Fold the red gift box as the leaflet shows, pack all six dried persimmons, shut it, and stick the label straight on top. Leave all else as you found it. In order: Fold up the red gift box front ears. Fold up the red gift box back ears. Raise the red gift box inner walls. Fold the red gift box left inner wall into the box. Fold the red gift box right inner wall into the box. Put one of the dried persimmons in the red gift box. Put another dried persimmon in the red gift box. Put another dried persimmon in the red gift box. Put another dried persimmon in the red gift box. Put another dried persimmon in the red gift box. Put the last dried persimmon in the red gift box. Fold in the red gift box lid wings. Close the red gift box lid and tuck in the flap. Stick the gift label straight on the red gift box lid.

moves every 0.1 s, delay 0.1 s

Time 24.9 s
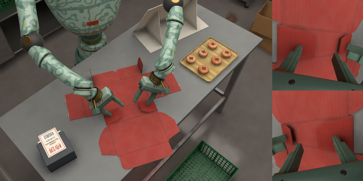C554 R480775417558581501424554464065e395707459 L508774426453581466417445485065e546695507

R483477502498502507500e474484487 L515477512502499494500e523470506
R467470509498502511500 L525471526505498490500
R453473518500502515500 L531473541509497487500
R442484522502503518500 L536484552512497486500
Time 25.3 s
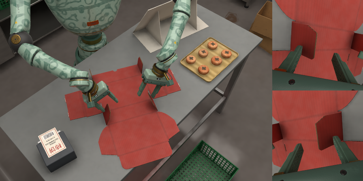C554 R471766419548588498417544465066e385702454 L516765433462587469413455481065e554685510

R436496522503502519500 L540497557514498486500
R432507516504501518500 L546508554514499488500
R431513508504501517500 L551513547513499489500e514490519
R436520504504501515500 L550520541512499490500e509497514
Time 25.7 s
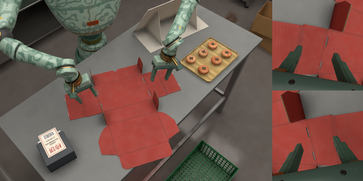C554 R445766426525597500408523469066e368695453 L533765455480597484407476472065e565673519

R445524503504500513500 L544525535510499491500e505504509
R465528502503500508500 L527529523507500495500
R485528502501500504500 L512528510
R497522501 L502522502501500499500
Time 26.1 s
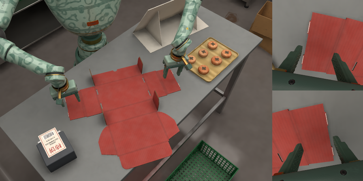C554 R426776428510599504405511470066e360695455 L548775467489599496405488470065e567674524

R499514500 L500514500
R500509500 L499509500
R501507501 L499507500
R505506502 L496505498
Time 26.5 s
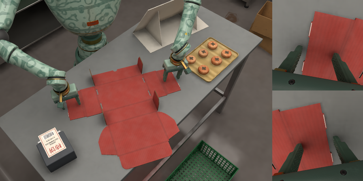C554 R426781427509600503405510470066e362699456 L548781467490599496405489470065e565678522

R509506504 L491503496
R513505505 L488503495
R515502506502500496500 L487500495
R515489506503500493500 L489487496498500506500
